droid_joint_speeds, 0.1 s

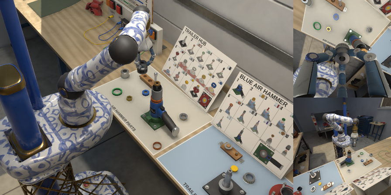R joints 68 46 100 118 133 -77 -40, 417 21 314, 2 1 -100, -1 -100 -1, 33, tips 0 -24 146, 22 12 146, -20 12 146. Torso joints 591. Base. Camera -284 -983 1231, 43 59 -68, 81 -58 0

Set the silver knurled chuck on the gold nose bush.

[0.49, 0.09, 0.00, -0.06, -0.07, -0.08, -0.14, 0.88, 0.000, 0.000, 0.000, 0.000, 0.000, 0.000, 0.000, 0.000, 0.000, 0.000, 0.000, 0.000, 0.00]
